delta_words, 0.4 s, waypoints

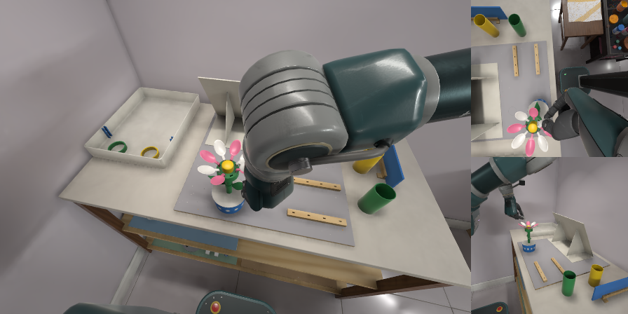R 32 297 214, -36 64 68, 48 75 -45, 0, tips 15 38 124, 17 53 126, 7 45 63, -10 43 56, -22 42 51. Base. Camera 579, 0 78 63, 100 0 0

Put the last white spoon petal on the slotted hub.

R left 31 down 46 away 7 cw 10t502511496i501490496m500500500r500501500l501499500 B500500500
